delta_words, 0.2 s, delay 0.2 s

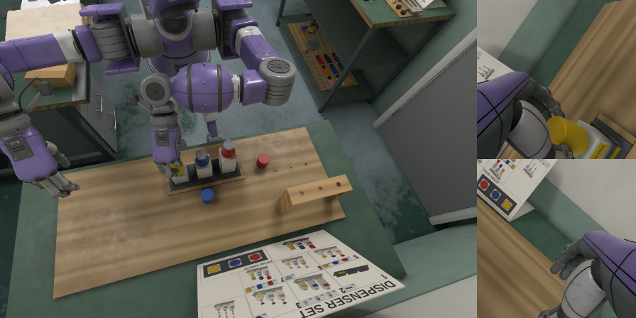R -364 526 191, 1 100 0, 42 0 -91, 52, tips 15 13 125, 24 80 126, 6 81 125, -10 40 66. L -145 624 273, 19 98 -1, 8 0 100, 35, tips 15 -20 124, 24 -70 125, 6 -70 125, -11 -43 56. Base. Camera 766, 6 90 42, 100 -7 0

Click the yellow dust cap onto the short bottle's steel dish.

R right 0 open 14t500493500i500507500m500506500r500500500 L near 1 tipaway 0 open 9t500505500i500494500m500494500r500500501 B500500500
